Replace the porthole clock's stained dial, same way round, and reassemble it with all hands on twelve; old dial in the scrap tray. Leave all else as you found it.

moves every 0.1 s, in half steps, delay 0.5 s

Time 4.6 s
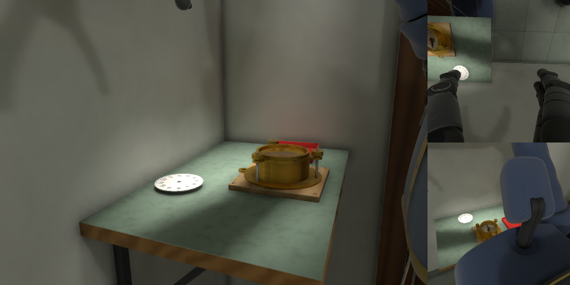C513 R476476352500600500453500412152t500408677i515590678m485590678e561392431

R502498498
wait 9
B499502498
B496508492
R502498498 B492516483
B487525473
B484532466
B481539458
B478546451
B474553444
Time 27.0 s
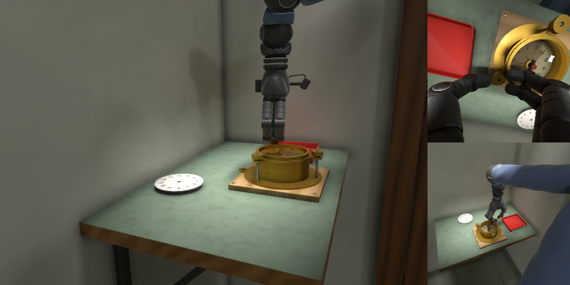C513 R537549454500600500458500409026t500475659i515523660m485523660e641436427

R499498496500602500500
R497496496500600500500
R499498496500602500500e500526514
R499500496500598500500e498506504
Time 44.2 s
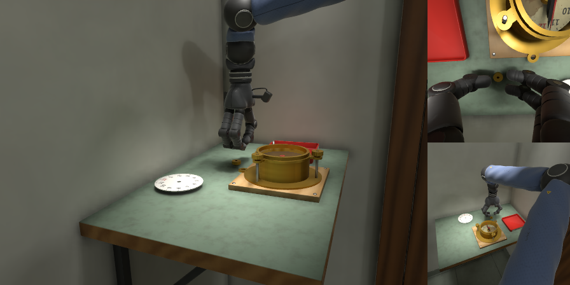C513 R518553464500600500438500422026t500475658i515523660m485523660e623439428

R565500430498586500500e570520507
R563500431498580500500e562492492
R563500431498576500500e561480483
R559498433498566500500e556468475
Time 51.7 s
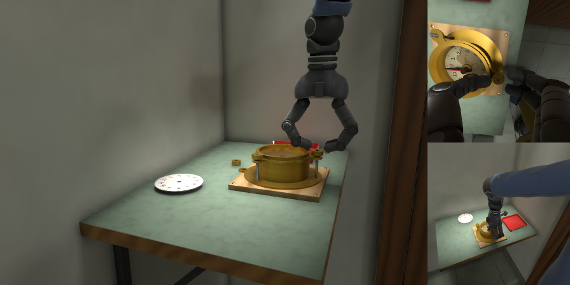C513 R556549425500600500583500445026t500475659i515523661m485523660e658419413

R500498498500600500500e506520513
R501498496500600498500
R499498496500600500500
R499498496500600500500e508522513
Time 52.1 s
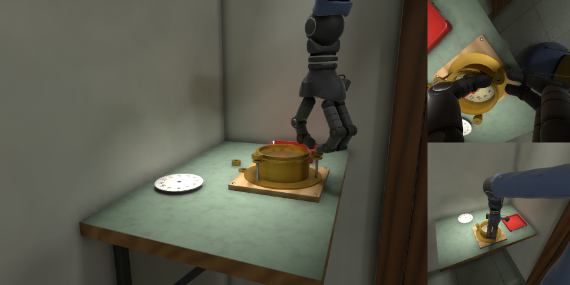C513 R556549425500600500524500403026t500475659i515523661m485523660e659423416

R502498496500598500500e505512507
R499496496500594500500e500500500
R499498496500594500500
R499498496500598500500e503514508
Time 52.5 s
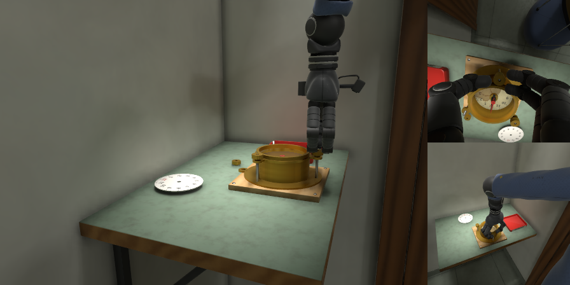C513 R556549425500600500453500412026t500475659i515523661m485523660e661427419

R498498498500602500500
R498498498500600500500e505518511
R499500496500602500500
R499500496500598500500t500503500i500497500m500498501e504520513
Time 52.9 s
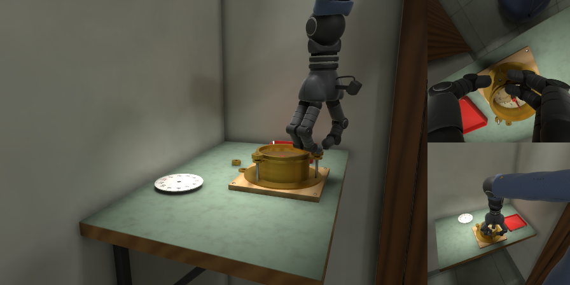C513 R556549425500600500407500463026t500475659i515523661m485523660e661428419

R498502498500568500500t500505500i500494500m500495501
R498502498t500505500m500495500
Rt500504500i500494500m500494500
Rt500503500i500499500m500494500
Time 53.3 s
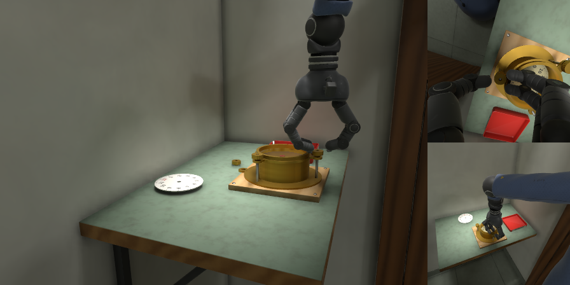C513 R556549425500600500406500535026t500475659i515523661m485523660e661431421

Rt500503499m500499499
Rt500500499i500500499
R499500496500496500500t500502498i500495497m500495497
R498498498500468500500t500505496i500492496m500491496
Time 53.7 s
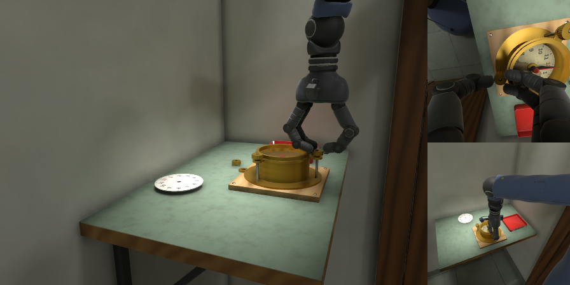C513 R556550425500600500421500561015t500481659i515518661m485518661e662433423

R500498498500430500500t500508496i500490496m500490496e499490494
R500498498502404500500t500510494i500490495m500489495
R500498498502398500500t500511494i500489495e499486490
R500498498500396498500
R501498496500398498500e495486491
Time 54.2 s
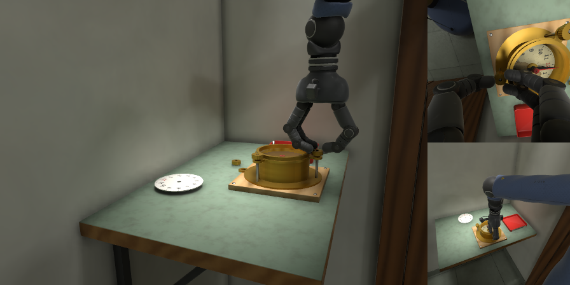C513 R556550425500600500419500559014t500481658i515519660m485518660e662433423

R501498496500396500500
R501498496500396500500e497484490
R501498496500396500500
R501498496500398498500e493484489
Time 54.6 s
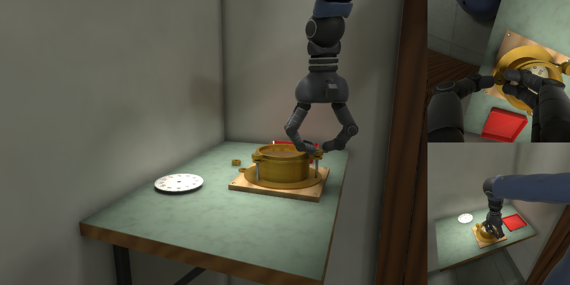C513 R556550425500600500400500496014t500481658i515518661m485518661e661429420

R501498496500398498500
R501498496500398500500e494482487
R501500496500396500500
R501500496500398500500e493482489
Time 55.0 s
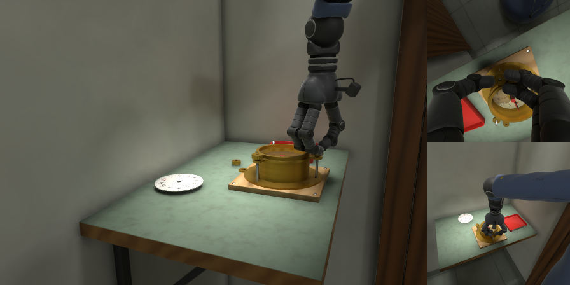C513 R556550426500600500429500430014t500481658i515518661m485518661e660426418

R501500496500398500500
R501500496500398500500e492484487
R501500496500398500500
R499500496500396498500
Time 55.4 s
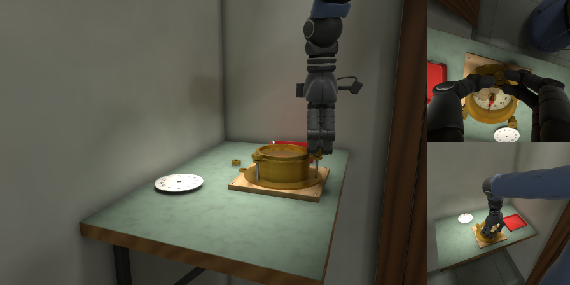C513 R556550426500600500494500400014t500481658i515518661m485517661e658422415

R499500496500396498500e487482488
R501500494500398500500
R501500494500398500500e492480485
R501500494500396500500
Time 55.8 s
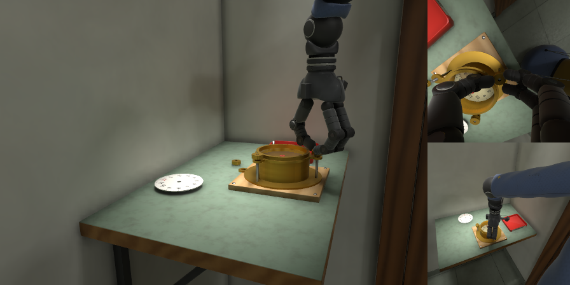C513 R555550426500600500562500421014t500481658i515517661m485517661e656418412

R501500494500396500500e486480482
R501500494500396500500
R501500494500398498500
R501500494500398500500e486484484
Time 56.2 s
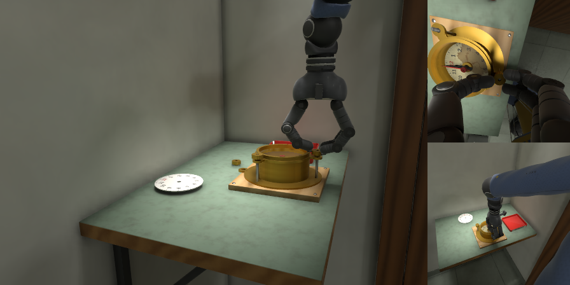C513 R555550425500600500600500493014t500481658i515517661m485517661e654413409

R501500494500396500500
R501500494500400500500t500510494i500491495m500491495
R501500494500432500500t500504498i500496498m500496498
R499500494500470500500t500499500i500501500m500501500e503508508
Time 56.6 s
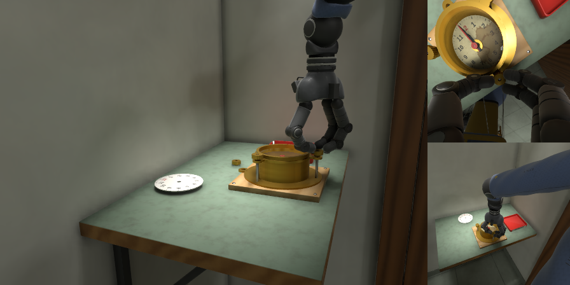C513 R555550425500600500584500554014t500481658i515517661m485517661e652409405

Rt500498500i500502500m500502500e510520519
R499498496500500500500t500496500i500503500m500503500e513524522
R498496498500532500500t500495500i500504500m500504500
R500492500500572500500t500495500i500504499m500505499
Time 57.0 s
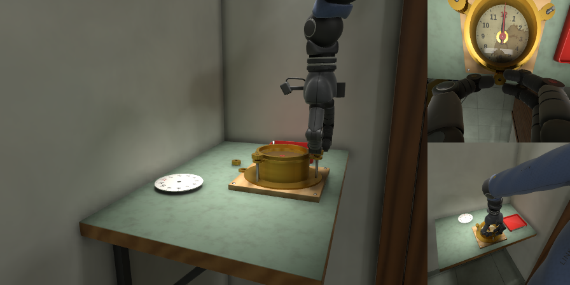C513 R555550425500600500528500596014t500481658i515518661m485518661e650405402

R498492502500594500500t500497500m500503499
R498496502500602500500e509522521
R498498500500602498500
R498498498500602498500
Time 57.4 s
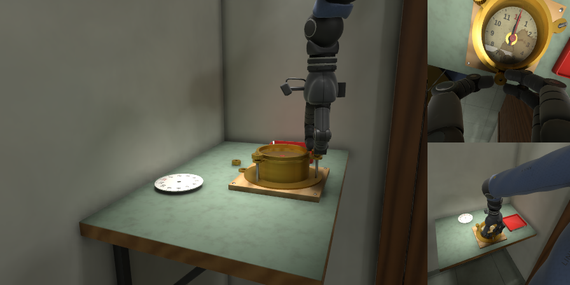C513 R555550424500600500525500597019t500479658i515520661m485520661e652409405

R498498498502602500500e512524518
R500498500502602500500
R500496500500602500500e510522515
R500498500500600500500
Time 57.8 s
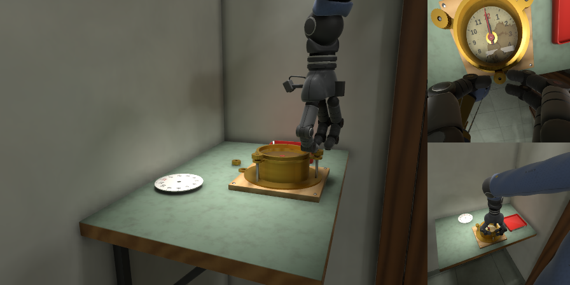C513 R555549425500600500580500560026t500475658i515524660m485524660e654413409

R500500498500600500500
R500498498500602500500e510522517
R500498498500600500500
R499498496500600500500e506520515
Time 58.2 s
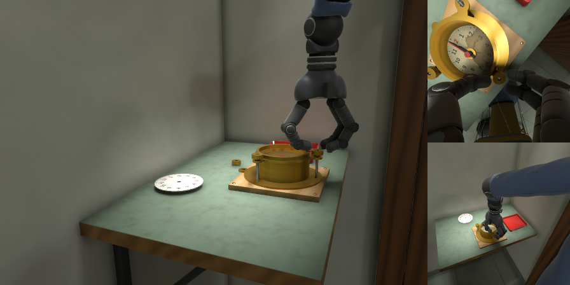C513 R555549425500600500600500490026t500475658i515524660m485524660e657417412

R500500498500602500500
R500496498500602500500e508520513
R501498496500602500500
R501498496500600500500
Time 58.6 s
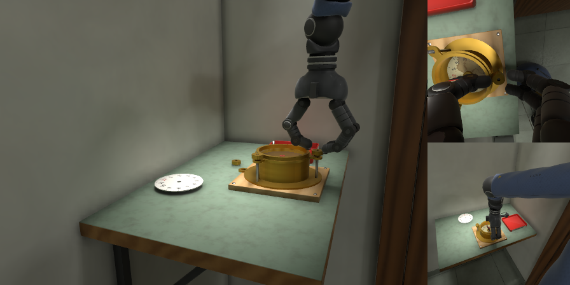C513 R556549426500600500568500426026t500475658i515524660m485524660e659422415

R501498496500598500500e504522513
R500498498500594500500e501508504
R499496496500594500500e498500500
R499496496500598500500
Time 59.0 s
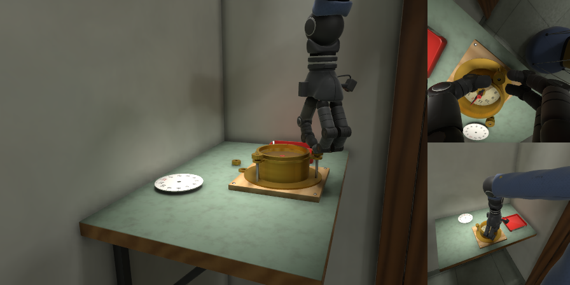C513 R556549425500600500500500400026t500475658i515524660m485524660e660426418

R499498496500600500500e505516509
R500500498500602500500
R500498498500602500500e505518511
R499496496500602500500
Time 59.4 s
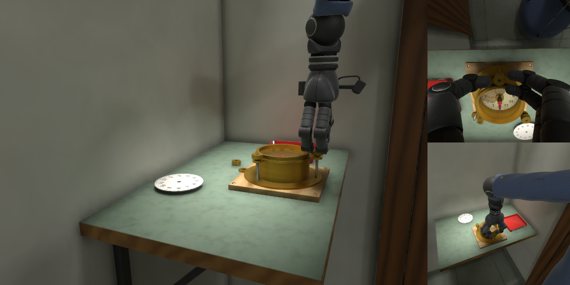C513 R556549425500600500435500424026t500475658i515524660m485524660e661427419

R497498496500602500500e502520512
R498502498500600500500t500502500i500499500m500499500
R496502498500576500500t500506500i500495500m500495500
R498502498500536500500
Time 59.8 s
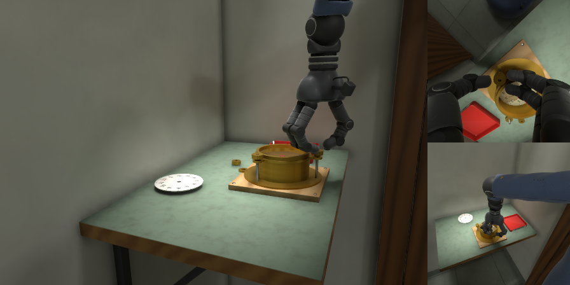C513 R556549425500600500401500485026t500475658i515524660m485524660e662431421

R499502496i500495500m500495500
Rt500502500i500495500m500495500
Rt500502500i500495500m500495500
Rt500503500i500499500m500501500
